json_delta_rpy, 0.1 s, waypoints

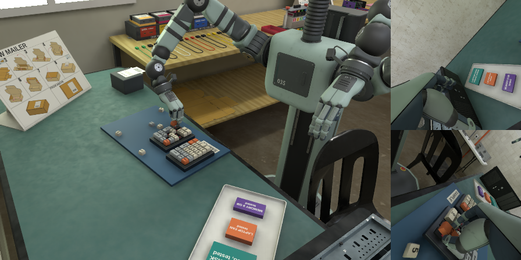R 435 -265 64, -1 -1 -100, -1 100 -1, 8, tips 13 24 104, 13 52 106, 5 37 58, -8 35 51. L 440 280 309, 0 0 -100, -100 0 0, 81, tips 13 10 103, 18 -89 104, 3 -89 105, -11 -90 102. Base. Camera 1069 533 686, -57 -62 -55, -74 67 2

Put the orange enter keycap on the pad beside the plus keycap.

{"right": {"position": {"x": 0.0, "y": 0.0, "z": -10.0}, "rotation": {"roll": -0.1, "pitch": 0.0, "yaw": -0.5}, "grip": 0.07, "thumb": {"thumb_x": 1.0, "thumb_y": 0.0, "thumb_z": 0.0}, "index": {"index_x": 0.0, "index_y": -1.0, "index_z": 0.0}, "middle": {"middle_x": 0.1, "middle_y": -0.2, "middle_z": 1.0}, "ring": {"ring_x": 0.0, "ring_y": 0.0, "ring_z": -0.1}}, "left": {"position": {"x": -0.1, "y": 0.7, "z": -0.2}}, "base": {"forward": 0.1, "left": 0.1, "turn_left": 0.0}}
